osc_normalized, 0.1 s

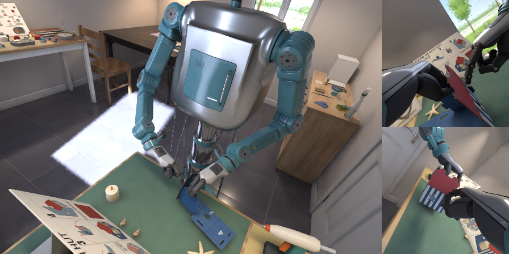R 356 59 66, 9 39 -92, 20 89 40, 0, tips 33 78 94, 29 111 121, 5 40 64. L 366 172 102, 49 -20 -85, -86 3 -50, 0, tips 13 -41 123, 23 -52 125, 6 -52 126. Base. Camera 749 344 687, -69 -41 -59, -59 79 14

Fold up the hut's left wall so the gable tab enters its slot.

[-0.004, -0.067, 0.011, 0.000, 0.000, 0.000, 1.00, 0.000, 0.000, 0.000, 0.000, 0.000, 0.000, 0.000, 0.000, 0.000, 0.011, 0.017, 0.029, 0.000, 0.000, 0.000, 1.00, 0.000, 0.000, 0.000, 0.000, 0.000, 0.000, 0.000, 0.000, 0.000, 0.000, 0.000, 0.000]
